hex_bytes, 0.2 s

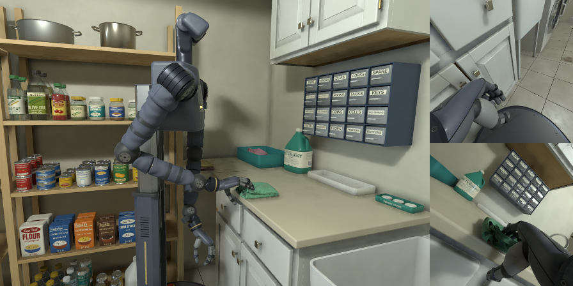R 129 381 1076, 64 74 18, 72 -67 20, 86, tips 15 -4 125, 21 97 125, 4 97 125, -13 98 122, -27 96 106. L -52 673 1020, -17 93 -33, -96 -7 27, 25, tips 15 -27 124, 21 -67 125, 4 -67 125, -12 -67 122, -28 -69 109. Base. Camera 1286, 0 13 99, 100 -1 0

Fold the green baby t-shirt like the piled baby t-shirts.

8007DA82E8008008001B9800800800800800800800800800800800800800800800800800800800800800BE4800800800800800800800800800800800800800800800800800800
